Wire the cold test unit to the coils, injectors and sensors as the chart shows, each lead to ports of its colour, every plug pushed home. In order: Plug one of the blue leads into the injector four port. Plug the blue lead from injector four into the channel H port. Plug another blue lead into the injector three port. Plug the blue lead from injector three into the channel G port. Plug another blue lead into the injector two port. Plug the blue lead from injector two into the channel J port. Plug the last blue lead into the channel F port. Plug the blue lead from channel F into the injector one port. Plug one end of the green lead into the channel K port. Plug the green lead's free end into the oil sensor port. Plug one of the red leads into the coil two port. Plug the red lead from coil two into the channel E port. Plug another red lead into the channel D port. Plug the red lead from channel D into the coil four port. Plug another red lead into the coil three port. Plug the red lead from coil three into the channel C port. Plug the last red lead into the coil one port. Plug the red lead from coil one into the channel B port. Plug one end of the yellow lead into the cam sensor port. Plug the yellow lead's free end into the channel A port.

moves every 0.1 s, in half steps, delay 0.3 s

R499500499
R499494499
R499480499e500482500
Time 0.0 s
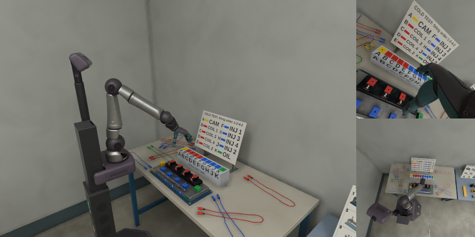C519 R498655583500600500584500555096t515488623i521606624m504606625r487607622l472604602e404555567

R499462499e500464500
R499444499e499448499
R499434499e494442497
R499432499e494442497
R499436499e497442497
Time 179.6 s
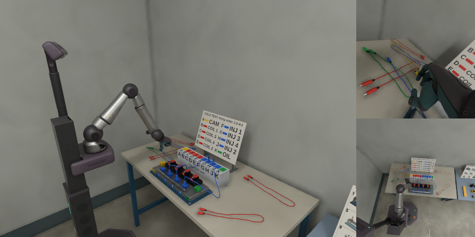C519 R464695647491597522556487582013t517527607i517567608m507544574r490540566l479539560e420570601

R486532576507528519500
R485534577510530519500
R483536582511532521500
R482538583512532519500e492548557
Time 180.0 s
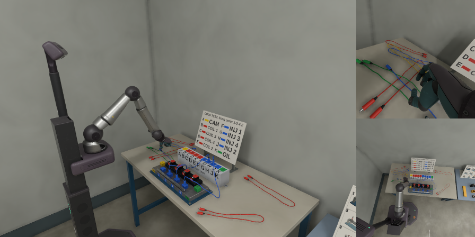C519 R462700660483595527569492572013t517527607i517567608m507544574r490540566l479539560e421575606

R479542583512532519500e487552563
R479544581512530516500
R480542571511524512500
R482538559508518509500
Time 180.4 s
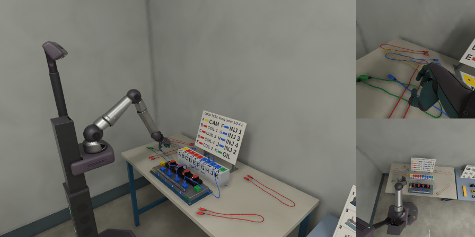C519 R459706674478591536581497558013t517527607i517567608m507544574r490540566l479539560e421582614

R485528541506512505500
R489520525
hold
R497504503
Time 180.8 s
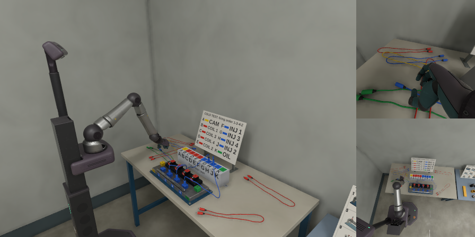C519 R456713685476587543587500548013t517527607i517567608m507544574r490540566l479539560e418589622

hold
hold
hold
hold
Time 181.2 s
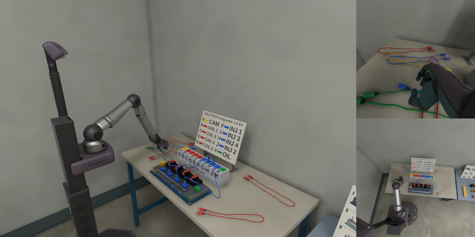C519 R456714687477587544588500547013t517527607i517567608m507544574r490540566l479539560e417591624

hold
R500498497
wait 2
R497502503
R494508510
R487520521
R481528531500498500500
R478534534
R479534535
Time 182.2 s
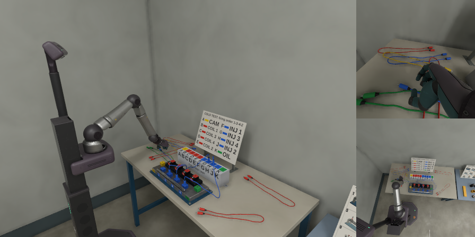C519 R455716688477587544588500547013t517527607i517567608m507544574r490540566l479539560e417592625

R482534527
R490530518
R492524509
R496518504
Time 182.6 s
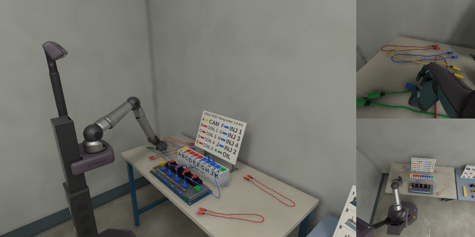C519 R452721694476587544588500548013t517527607i517567608m507544574r490540566l479539560e415598630

hold
hold
hold
Rt501505500i501495500
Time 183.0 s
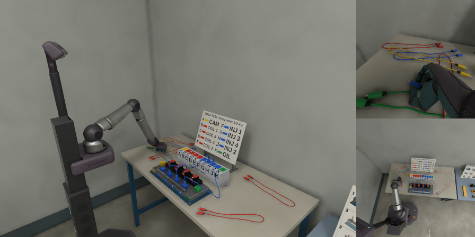C519 R451725695476587544588500548013t517527607i517567608m507544574r490540566l479539560e414602632

hold
Ri500495500
Rt500502500i500495500
Ri500498500
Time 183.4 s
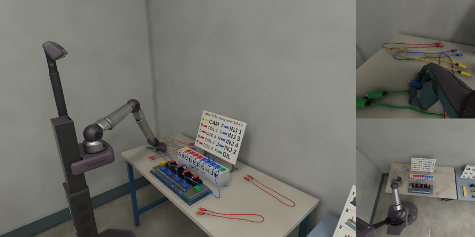C519 R451725696476587544588500548009t517529607i518564608m507544574r490540566l479539560e414602632

Rt500502500i500501500
Rt500503500
Rt500504500
hold
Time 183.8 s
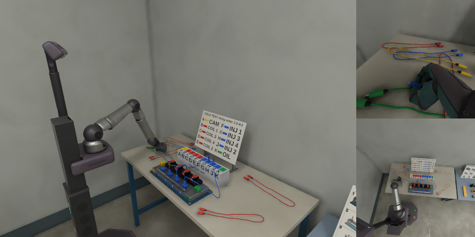C519 R451725696476587544588500548005t518533607i518561608m507544574r490540566l479539560e414602632

Rt500503500
hold
Rt500501498i501496498l500500499
Rt500507495i501491496m500500497r500500497l501500498
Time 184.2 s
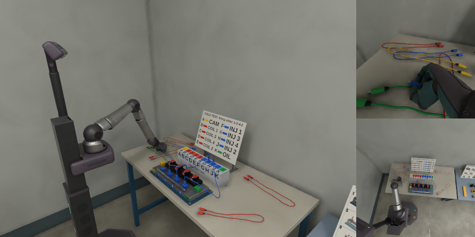C519 R451725695476587544588500548002t518536607i518562608m507544574r490540566l479539560e414602632

Ri501491496l501500497
Rt501509495i502491496m500500497r500500497
R500492497i502490495m500500497r500500497l501500497
R500486497m500500497r500500497
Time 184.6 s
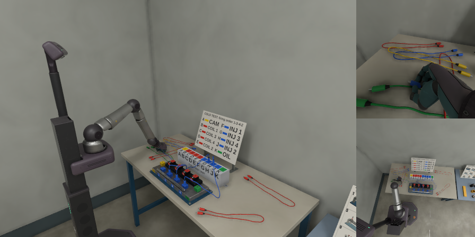C519 R451725696476587544588500548000t518536606i518560607m507544572r490540564l479539558e414602632

R500476497t500507496i501492496m500500497r500500497l500500498
R500466497m500500497r500500497l500500498
R500454497m500500497l500500498e495462488
R500450497m500500497r500501497l500501498e494458486
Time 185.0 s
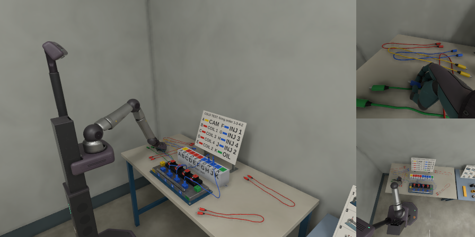C519 R451724695476587544588500548000t518536606i518560607m507544569r490540561l480539555e414601632

R499454499e495464488
R500466497m500501498l500501499e497472489
R500478497m500501498r499501499l500501499e500484492
Re501494496
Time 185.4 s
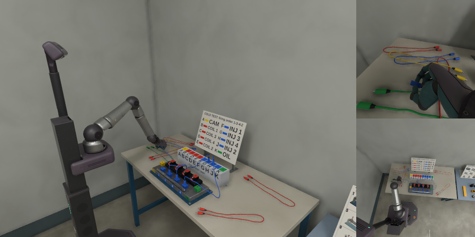C519 R451717695476587544588500548000t518536606i518560607m507544565r491541557l479540552e413594630

hold
Rr500502499l500501499
hold
R499498499
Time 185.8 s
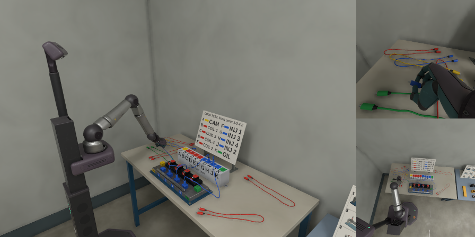C519 R451714695476587544588500548001t518536606i518560607m507545563r490543556l478541551e413592629

R499496499
R499490499
R500482497500498500500
R498470493500496497500
R497460489498494496500
R493456483500488492500
R492458479498484490500
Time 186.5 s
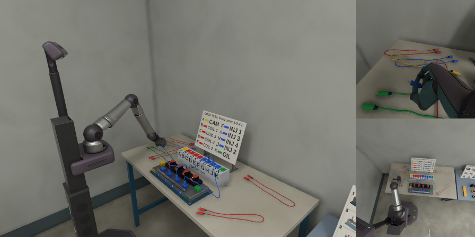C519 R451713696476587544587500549001t518536606i518560607m507545563r490543556l478542551e413590628

R490462472499478486500
R488466471498476485500e491468486
R488468468498474482500e488470489
R485470468498474482500
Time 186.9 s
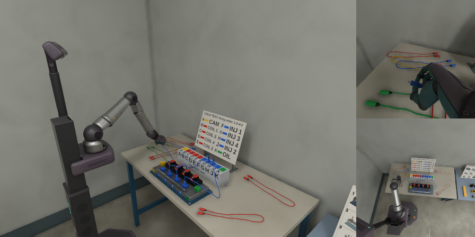C519 R450707694477588542585497553001t518536606i518560607m507545563r490543556l478542551e412586626

R485472468498474482500
R487472467498476482500
R487472467498476482500
R487472467498476482500
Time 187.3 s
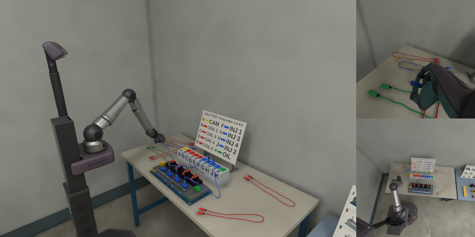C519 R448702688481591537575489565001t518536606i518560607m507545563r490543556l478542551e410580623

R485472468499474480500
R485472468499474480500
R485472468499476480500
R487472467499476480500
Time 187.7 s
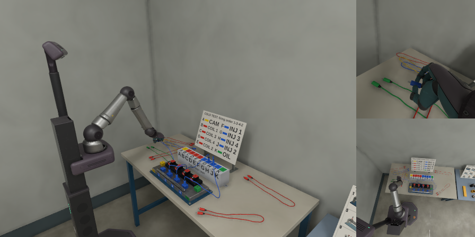C519 R446698683486593533564483575001t518536606i518560607m507545563r490543556l478542551e408575621

R487472467500476482500
R487472467500476482500
R487472467500476482500
R485472465499476480500
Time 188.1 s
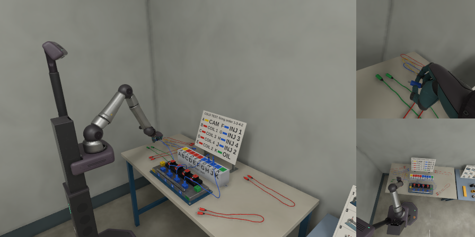C519 R444694679491595531553478582001t518536606i518560607m507545563r490543556l478542551e406572619

R485472465499476480500
R485472465499476480500
R485472465502476480500
R487472467502476480500
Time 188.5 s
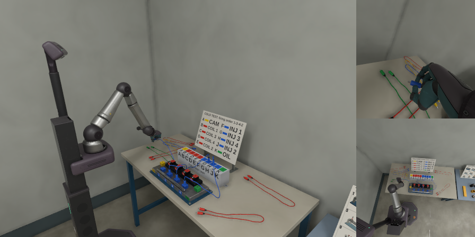C519 R442689674498595530537472589001t518536606i518560607m507545563r490543556l478542551e404567616

R485474465502476480500
R487472467502476480500
R485474465502478480500
R487472467502478480500
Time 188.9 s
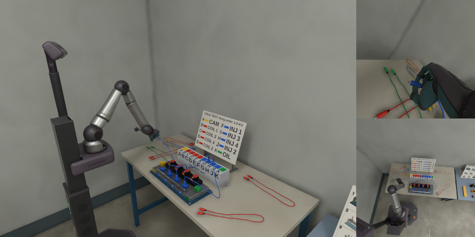C519 R440685668505595531521469593001t518536606i518560607m507545563r490543556l478542551e402564614

R487474464502478480500
R487472467502478480500
R487476467502478480500
R488478471502482483500
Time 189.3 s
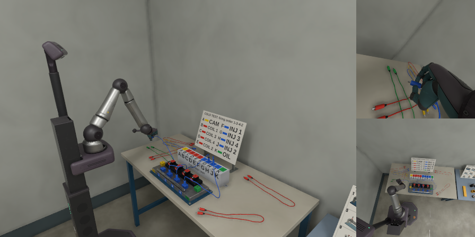C519 R439681663512594533506467594001t518536606i518560607m507545563r490543556l478542551e400560611

R490482478502486486500
R493488483502490491500
R497492489501494496500
hold
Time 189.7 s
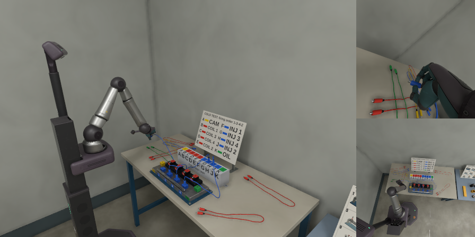C519 R437677659518592535492466594001t518536606i518560607m507545563r490543556l478542551e399558608

hold
hold
hold
B502496500
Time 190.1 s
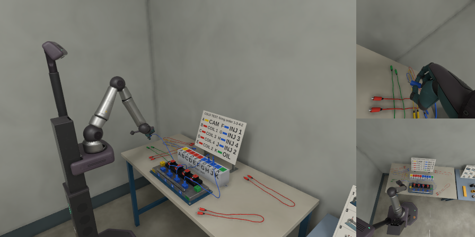C519 R436676658519591536488466593001t518536606i518560607m507545563r490543556l478542551e398557607

B504488500
B506479500
B508470500
B511462500
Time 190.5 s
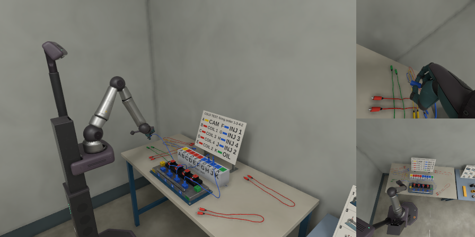C519 R438676657519591536487466593001t518536606i518560607m507545563r490543556l478542551e400557606

B513456500
B515450500
B516444500
B517440501
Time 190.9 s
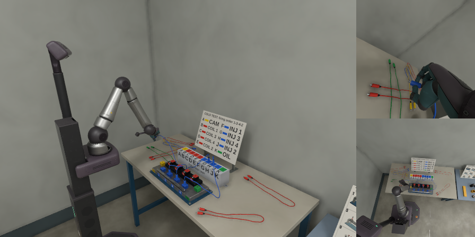C519 R449676648519591536488466593001t518536606i518560607m507545563r490543556l478542551e409557599

B518437501
B519434500
B519433500
B519433500
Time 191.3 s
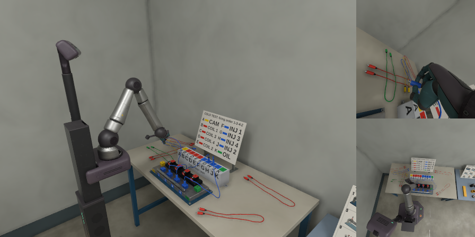C519 R469676633519591536487466593001t518536606i518560607m507545563r490543556l478542551e429557585

B519434500
B518437500
B517440500
B516445500
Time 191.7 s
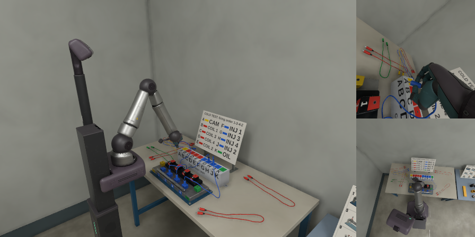C519 R497676612519591536487466593001t518536606i518560607m507545563r490543556l478542551e459557562

B515450501
B513456501
B510463500
B508471500
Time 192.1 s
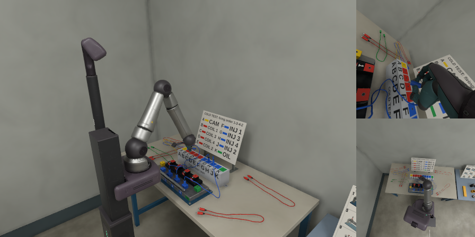C519 R517676597519591536487466593001t518536606i518560607m507545563r490543556l478542551e479557547

B506480500
B504488500
hold
hold
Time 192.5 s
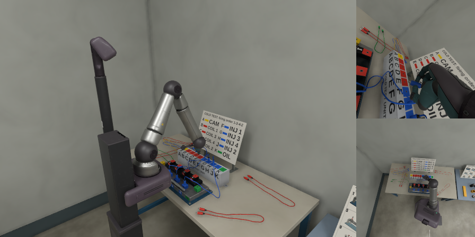C519 R528676589519591536487466593001t518536606i518560607m507545563r490543556l478542551e490557539

hold
hold
hold
R501498496501498499500
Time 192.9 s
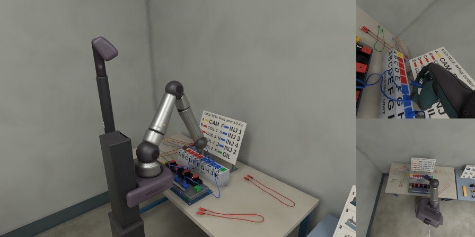C519 R529676588519591536487466593001t518536606i518560607m507545563r490543556l478542551e491557538

R501498493501496496500
R502498489501492493500
R504498487502488489500
R505498483503484484500
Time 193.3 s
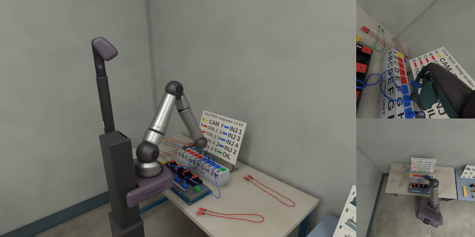C519 R529676588520591537486466593001t518536606i518560607m507545563r490543556l478542551e491557538

R506498481503482481500
R506498478505480480500
R507498477505480480500
R507498477505480480500
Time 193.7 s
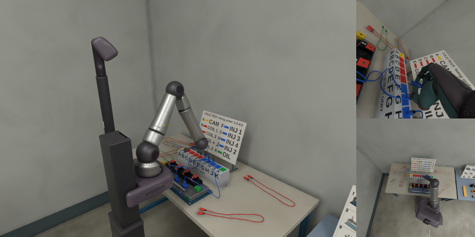C519 R530676586524589539477466591001t518536606i518560607m507545563r490543556l478542551e493558538

R509500478505480480500
R509500478505480480500
R509500478506480478500
R507498477506480478500
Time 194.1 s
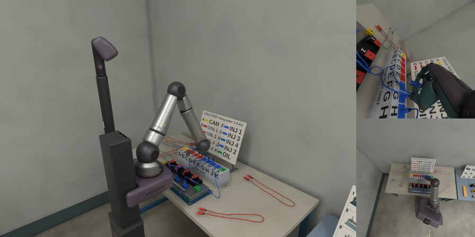C519 R531675583529585544463467587001t518536606i518560607m507545563r490543556l478542551e495559537

R507498477506482478500
R507498477507482480500
R509500475507482480500
R509500475507480480500
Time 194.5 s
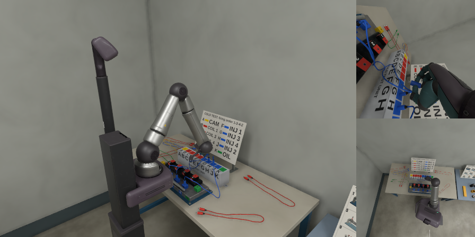C519 R533675581533580549451470582001t518536606i518560607m507545563r490543556l478542551e497560537

R509498478507480480500
R509498478506480478500
R510500477506482478500
R509500475507482480500
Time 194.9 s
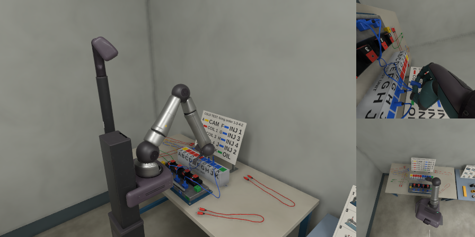C519 R534675577537574557438473574001t518536606i518560607m507545563r490543556l478542551e500562537

R510500477507482480500
R509500478507482480500
R509500478509482478500
R507500477509482478500
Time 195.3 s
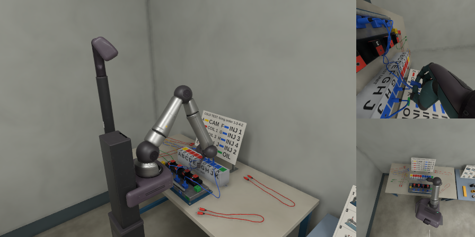C519 R536675574539567563428479567001t518536606i518560607m507545563r490543556l478542551e504564536

R510498477510482480500
R509498478510482480500
R510500477510482480500
R507500477510482480500
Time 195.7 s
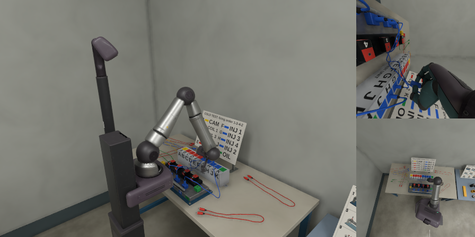C519 R538674571540559570420485558001t518536606i518560607m507545563r490543556l478542551e507566535

R510500477510484480500
R511502478509484481500
R515504484509484481500
R530510497508486483500
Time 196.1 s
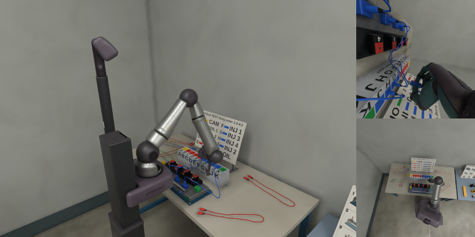C519 R539674568539551577413491549001t518536606i518560607m507545563r490543556l478542551e511569534

R545520513508488485500
R563532535e535554518
R575544548503496494500
R577548552
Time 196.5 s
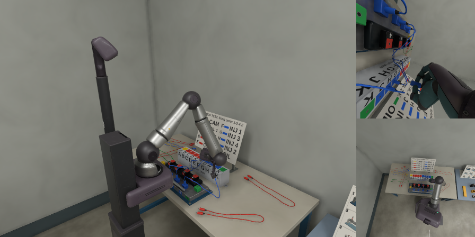C519 R543675567537544582409498542001t518536606i518560607m507545563r490543556l478542551e515573533

R568548547t501509495i502490495
R550542537501500499500t501511494i502489494
R534534525t502513493i503487493
R519524514t501509496i502491496m500500499
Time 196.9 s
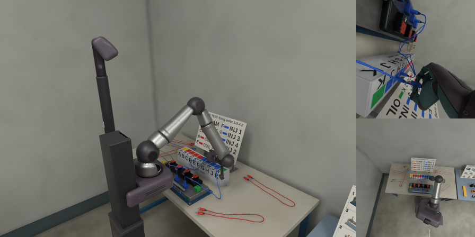C519 R555683575536542583408500540001t518536606i518560607m507545563r490543556l478542551e520583537

Rt500507496i500492496
Rt500508496
R500502500
hold
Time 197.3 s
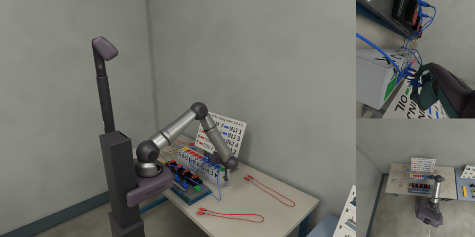C519 R560687579536542584408500540001t518536606i521559608m507545562r490543556l478542551e523588537

hold
hold
hold
hold
hold
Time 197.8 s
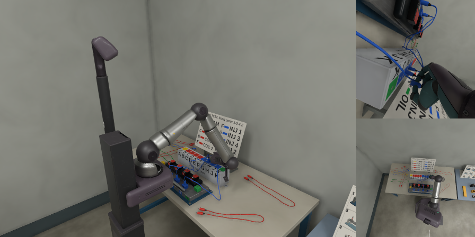C519 R560688579536541584408500540001t517536606i518559607m507545562r490543556l478542551e523588538

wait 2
R496514499503500503500
R496528499506500505500
R496532499
R499526499
R498520496503500503500
R500516497
R501514496502500504500
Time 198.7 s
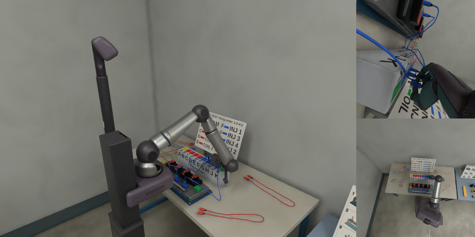C519 R560692579535540584408497540001t517536606i518559607m507545562r490543556l478542551e526593537

R503514497503500505500
R501516496503500505500t502509496i502491496m500500501
R503518497503500505500t502511494i502489494
R501518499t502513493i502487493
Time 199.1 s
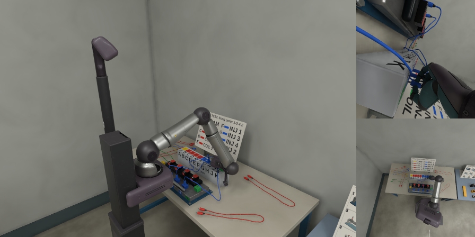C519 R560694579534540585408495540001t517536606i518559607m507545562r490543556l478542551e527596537

R500520500500500503500t503514492i503486492
Rt503516491i503484491
R499516499t504517490i504482489
hold
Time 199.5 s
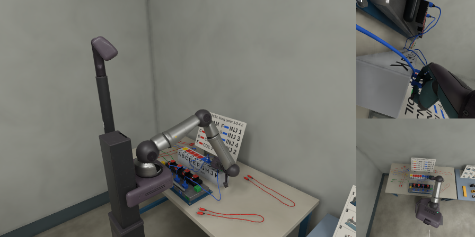C519 R560696579533539586408492539000t516537605i518560607m507545563r490543556l478542551e529598536

hold
hold
R496502499497502495500i504483489
R496496499495502490500t504511494i503488493m500500502r500499502l500499501
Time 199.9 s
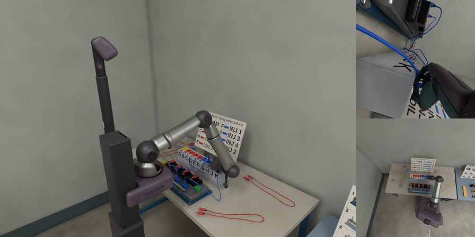C519 R560697579533539586408491539000t515537605i518560607m507545563r490543556l478542551e529599536

R493494499495500490500t502498499i500499498m500499506r500499504l501498506
R496496499t501490501i498507500m500497509r500497507l501498505
R497498497t501489501i498509500m500499508r500498507
Rt500491502i498509501m499500505r500499505l500500502
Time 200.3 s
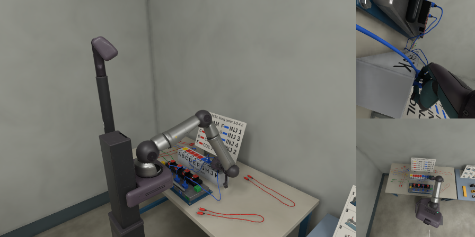C519 R560697579534540585409493540000t516537605i519560608m507545563r490543556l478541551e528598536

R495496493t500496501i499506501r500500502l500500502
R492494488t500499500r500500502
R489486477l500500502
R485476468
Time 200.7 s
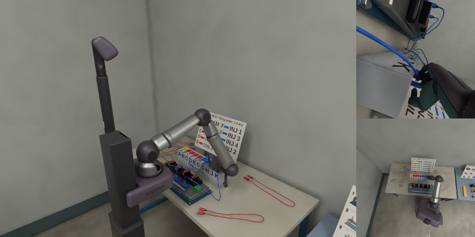C519 R560696579535540585408496540015t517526607i517569607m506543573r490540565l478539557e527597537

R484460461500502500500i500499500
R484446461500504503500t499494500i499505499
R484436467500508506500t498487508i498515511
R487432475500512508500t498484514i499517515
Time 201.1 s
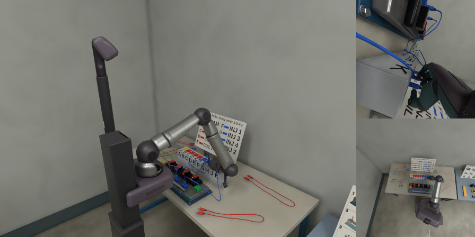C519 R558695576535540585408496540017t517525606i517571608m506543574r490540566l478539559e527595536

R491436484501518511500t498486513
R494444492499522513500
R496452496499524513500t498498502
R496458499501524514500t500500501
